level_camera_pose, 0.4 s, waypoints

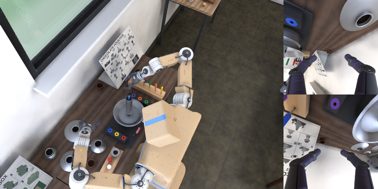R -41 1449 923, -64 77 5, -7 0 -100, 54, tips 0 -36 146, 0 35 146. L -265 1479 645, -1 67 74, -100 2 -3, 76, tips 0 47 146, 0 -46 147. Base. Camera 1647, 4 87 50, 100 -5 0
R490862481436577505493500400054t500500500i500500500 L434870411499567574400502497076t500500500i500500500 B500500500

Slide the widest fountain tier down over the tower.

Rt500499500 L405893402481570568404500473077
